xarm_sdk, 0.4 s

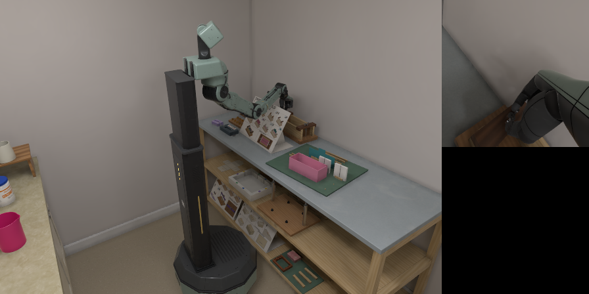R 795 372 141, 2 5 -100, 88 48 4, 10, tips 18 35 148, 21 76 150, 8 52 89, -13 49 80. Base. Camera -575 -1562 1080, 35 81 -47, 91 -42 -5
arm.set_servo_cartesian([795.3, 371.5, 140.6, 177.7, -2.3, 118.6])
arm.set_gripper_position(76)
arm.move_thumb(17.8, 34.7, 148.3)
arm.move_index(21.1, 76.1, 149.5)
arm.move_middle(8.1, 52.1, 89.4)
arm.move_ring(-13.3, 48.6, 79.9)
base.move(0.0, 0.0, 0.0)

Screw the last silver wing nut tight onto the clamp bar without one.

arm.set_servo_cartesian([795.2, 371.2, 145.5, 177.8, -2.2, 118.9])
arm.set_gripper_position(43)
arm.move_thumb(19.8, 40.3, 147.5)
arm.move_index(20.8, 73.2, 148.8)
arm.move_middle(8.1, 52.0, 89.0)
arm.move_ring(-13.3, 48.7, 78.0)
base.move(-0.1, 0.0, 0.0)
